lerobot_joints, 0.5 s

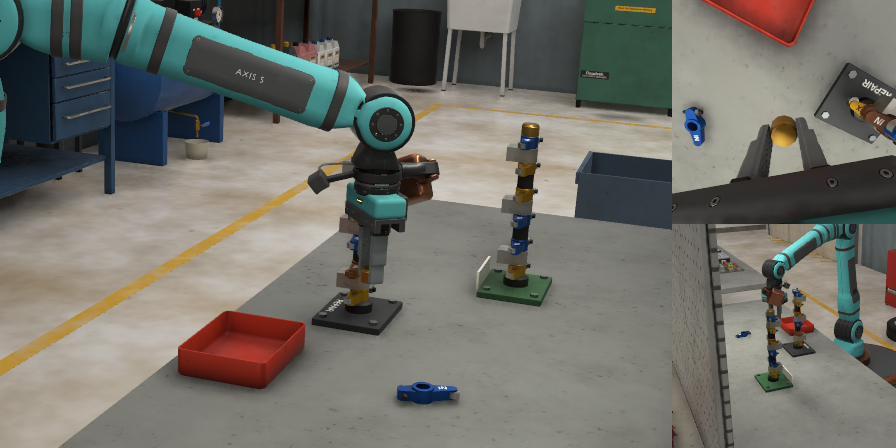R joints -44 2 105 0 72 -13, 500 419 123, 0 0 -100, -84 55 0, 28. Camera 1331 -882 615, -55 79 -26, 81 58 5
{"j1.pos": -43.7, "j2.pos": 2.3, "j3.pos": 105.3, "j4.pos": 0.0, "j5.pos": 72.5, "j6.pos": -13.0, "grip.pos": 26}

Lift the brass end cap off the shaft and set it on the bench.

{"j1.pos": -43.3, "j2.pos": 5.3, "j3.pos": 112.9, "j4.pos": 0.0, "j5.pos": 61.8, "j6.pos": -10.2, "grip.pos": 1}
